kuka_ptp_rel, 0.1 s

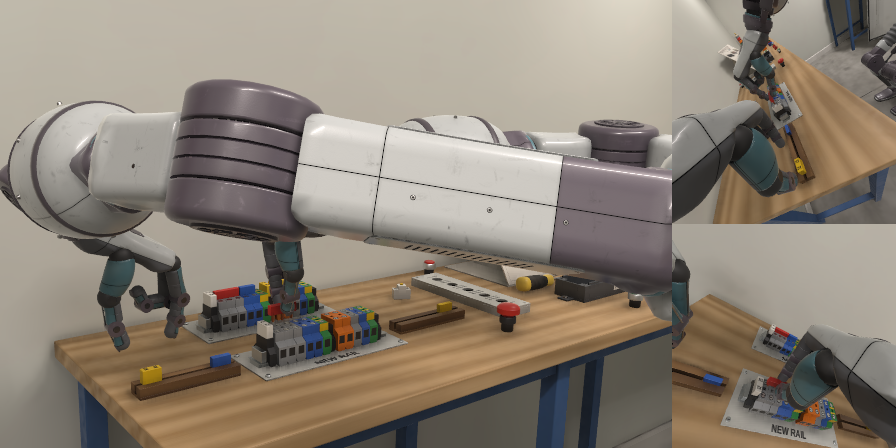R joints 129 -15 -92 70 52 -87 89, 759 399 98, 8 0 -100, 100 -4 8, 0, tips 21 43 153, 25 66 155, 9 56 79. L joints -28 114 49 62 146 -81 -95, 730 617 89, 0 -3 -100, -18 98 -3, 31, tips 21 -22 153, 22 -94 155, 8 -54 93. Torso joints 291. Camera -262 860 451, 86 -46 -20, -47 -88 2

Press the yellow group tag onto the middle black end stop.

L: GRIP(31.7)
